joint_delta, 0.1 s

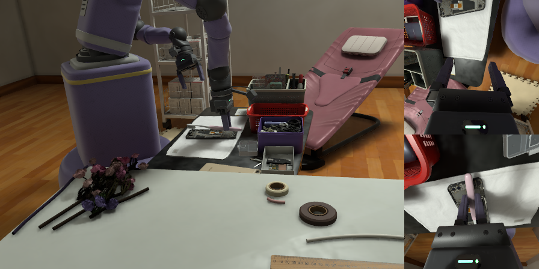R joints 74 52 -121 89 38 -37 -59, 305 -258 40, 7 -8 -99, -70 -71 1, 12. L joints 40 29 -66 110 39 -62 104, 296 -33 143, 2 -50 -86, -64 66 -40, 68. Torso joints 11. Camera -225 -1267 459, 37 85 -36, 90 -43 -8

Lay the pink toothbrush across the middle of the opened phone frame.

R482482503463501522499488
